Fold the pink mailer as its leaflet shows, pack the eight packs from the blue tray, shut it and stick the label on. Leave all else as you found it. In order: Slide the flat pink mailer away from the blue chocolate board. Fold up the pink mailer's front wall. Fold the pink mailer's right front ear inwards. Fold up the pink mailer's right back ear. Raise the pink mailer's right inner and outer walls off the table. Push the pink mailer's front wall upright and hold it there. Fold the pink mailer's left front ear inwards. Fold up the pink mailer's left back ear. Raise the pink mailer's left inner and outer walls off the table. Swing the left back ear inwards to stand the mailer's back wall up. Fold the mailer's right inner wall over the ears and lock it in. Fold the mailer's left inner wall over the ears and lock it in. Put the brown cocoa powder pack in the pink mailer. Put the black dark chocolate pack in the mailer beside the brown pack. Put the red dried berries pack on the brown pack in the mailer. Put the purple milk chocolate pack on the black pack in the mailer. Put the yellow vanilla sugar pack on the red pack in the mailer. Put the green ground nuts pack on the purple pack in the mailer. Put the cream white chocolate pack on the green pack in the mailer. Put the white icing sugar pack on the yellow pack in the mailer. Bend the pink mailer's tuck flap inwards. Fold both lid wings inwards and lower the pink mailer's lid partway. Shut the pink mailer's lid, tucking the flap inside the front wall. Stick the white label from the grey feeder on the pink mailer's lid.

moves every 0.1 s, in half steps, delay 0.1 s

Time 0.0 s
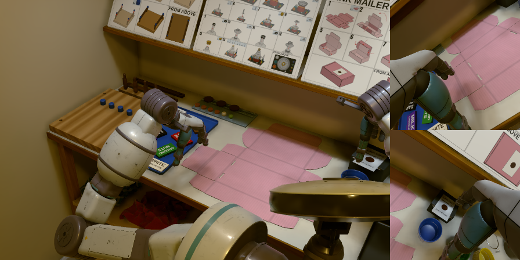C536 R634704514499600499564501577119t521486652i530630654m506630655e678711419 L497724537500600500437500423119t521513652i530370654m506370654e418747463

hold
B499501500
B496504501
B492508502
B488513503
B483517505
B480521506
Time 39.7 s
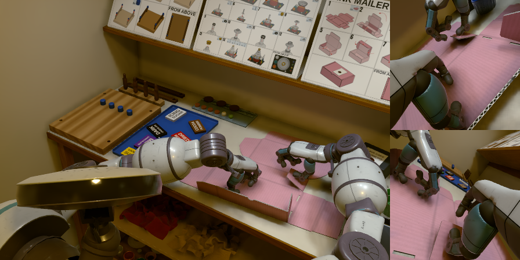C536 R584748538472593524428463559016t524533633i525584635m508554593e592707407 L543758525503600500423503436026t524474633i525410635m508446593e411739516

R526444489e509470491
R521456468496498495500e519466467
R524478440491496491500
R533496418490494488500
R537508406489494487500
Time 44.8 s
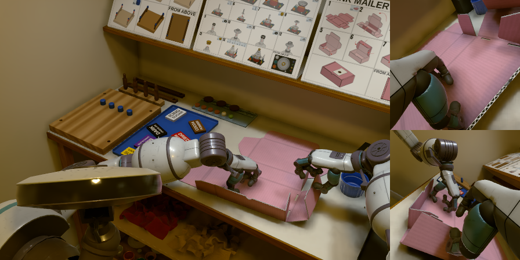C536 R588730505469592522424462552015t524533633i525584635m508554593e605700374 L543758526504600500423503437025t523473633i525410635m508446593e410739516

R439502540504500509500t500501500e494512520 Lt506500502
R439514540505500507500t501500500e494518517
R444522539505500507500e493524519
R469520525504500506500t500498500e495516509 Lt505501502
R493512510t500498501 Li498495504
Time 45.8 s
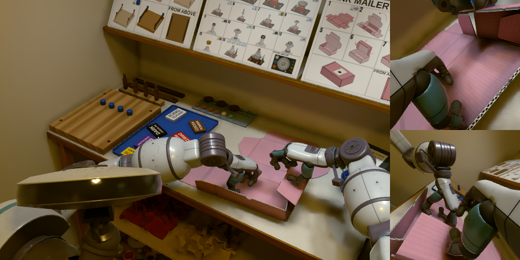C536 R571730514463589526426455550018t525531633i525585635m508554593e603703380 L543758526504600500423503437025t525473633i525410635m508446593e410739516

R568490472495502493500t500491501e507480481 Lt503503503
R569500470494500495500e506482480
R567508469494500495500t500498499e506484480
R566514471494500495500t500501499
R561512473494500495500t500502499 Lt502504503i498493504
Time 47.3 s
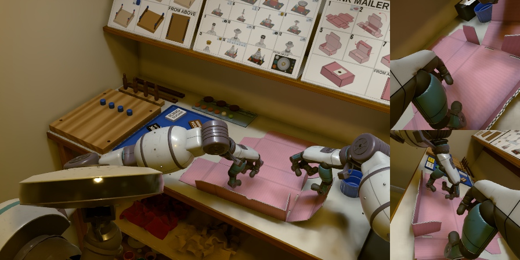C536 R584727499484598510443482580026t524526633i525590635m508554593e607689363 L543746526502600500423501437026t524474633i525409636m508446593e413733518

R453516496484534492500 L492472498
R453516496486534493500 L487476495500496500500
R453516496485532494500e496462507 L483480494
R453514496483532494500 L480484492499496502500
R454514497482534491500 L476488490499494502500
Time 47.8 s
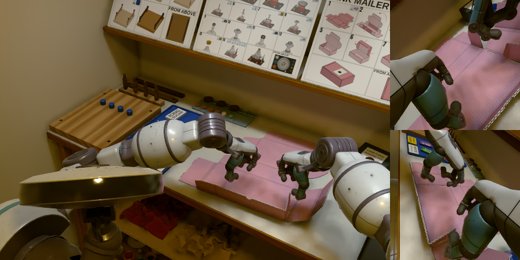C536 R572731497492600499470499596026t524526633i525590635m508554593e607680362 L540739525502600500424501434026t524474633i525409635m508446593e413730520

R454514497484534492500 L471492487500492500500
R454516497484534492500 L467498485500492500500
R454516497484532492500 L465500484499492502500
R456520498483532494500e485466546 L465500484499492502500
R464534500485534494500 L465500484499492502500
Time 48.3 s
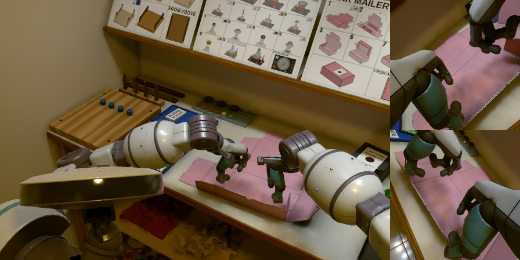C536 R561735496496599486499514599026t524526633i525590635m508554593e605671370 L532738522502600500429501430026t524474633i525409635m508446593e408730520

R476552503491532495500 L465498484499492502500
R493570510495524497500 L466500483501492503500
R503578517498514499500e498526530 L468500484501492503500
R509574518e499526524 L465500484499492502500
R508564515e500522513 L464500484499492502500
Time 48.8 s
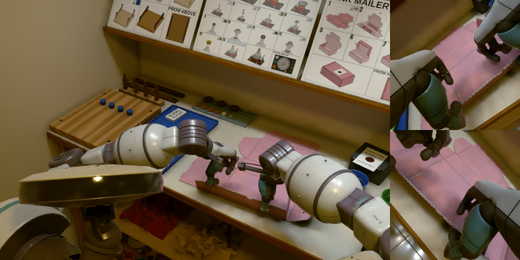C536 R557751498494598479524522595026t524526633i525590635m508554593e602671380 L522737517501600500435501424026t524474633i525409635m508446593e402730520

R505554507500494500500 L464502484499492502500
R505538503503488499500 L465494484500492500500
R505538498500480500500 L465504484499492502500
R508534497496472500500i499504504 L469502486499492502500
R508534497493468501500t500501500i499505505 L468502488499492502500e481496506
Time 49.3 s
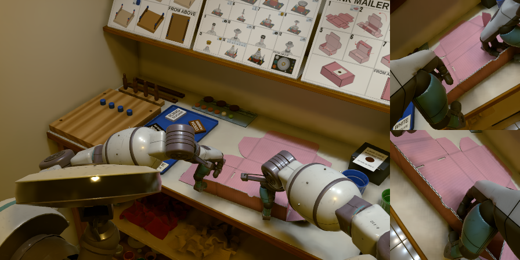C536 R558758500497598482514518597024t524526633i526586631m508554593e603676381 L512737512501600500441501419026t524474633i525409635m508446593e395731519

R507532495493468501500i498507506e501512503 L466502487499490502500e476478512
R507532495493468501500i498509507 L466502487499490502500e471464512
R507532495491466500500t499500500i498510508 L468498488499492502500e466454509
R509534496489466499500i498511508 L468502488496492503500e467456508
R509536496489468499500i498511508 L470502489497492501500e473472504
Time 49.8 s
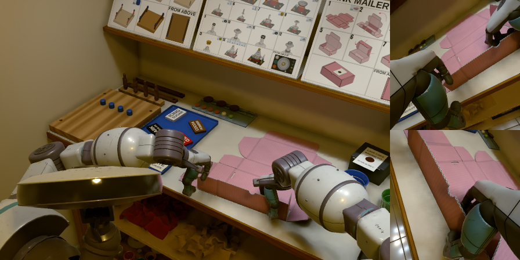C536 R561758501503599483486517597024t526526634i526587632m508554593e603678379 L502736507500600500448501415026t524474633i525409635m508446593e387725521

R507536495490480497500t497501500i498511508 L482504495499496502500
R505538496489490499500t494502500i497512508 L497502501
Rt493502499
Rt492502498i497512507 L504504505
Ri498513507
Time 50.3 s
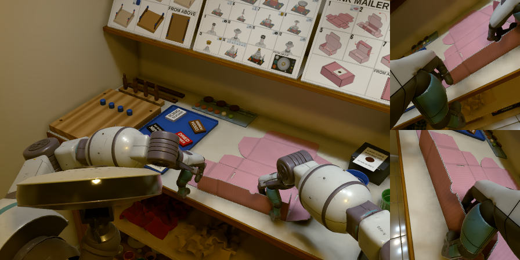C536 R561758501504599484476516596026t528525634i525588634m508554593e604679379 L498736505500600500451500413026t524474633i525409635m508446593e384721522

Rt491503498
Rt491503498i498514507 L505506507
Rt490503498i497514507 L506508510
Ri497515507 L506508510
Rt490504498
Rt490504497
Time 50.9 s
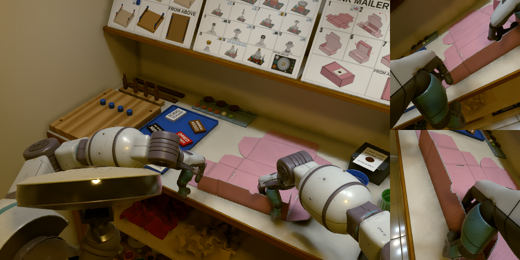C536 R561758500504599485476516596026t527525634i525588635m508554593e604679378 L499737506500600500451500413026t524474633i525409635m508446593e384721522

Rt489504497i497515507
Ri497515507
Rt489504497 L503524508
Rt489504497i498516507 L498556513498498499500
L501570521
Rt489504497 L506562528
Rt489504496 L517542538e491508495
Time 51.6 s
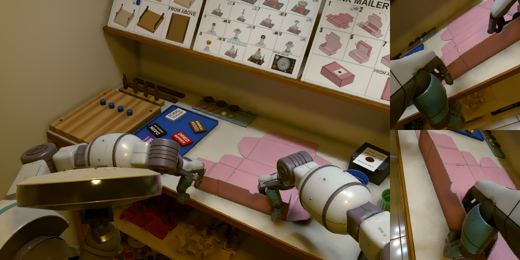C536 R561758500504599485477515596026t525525634i525590635m508554593e604679378 L498745508500600499451500413026t524474633i525409635m508446593e381726520

L525524547
Rt489505496 L533510550
L540506545
L548502538
L554496526
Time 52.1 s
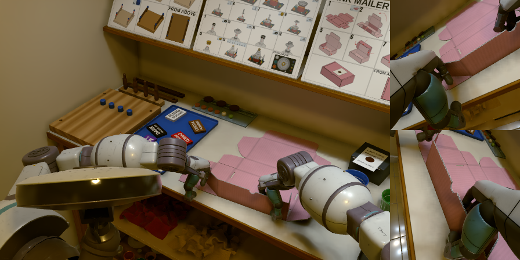C536 R561757500504599485477515596026t524526633i525590635m508554593e604679378 L504750518500600499451500413026t524474633i525410635m508446593e383727520

L555492515
L557488507e556488509
L555486497
L552490486i500500499
L540494484
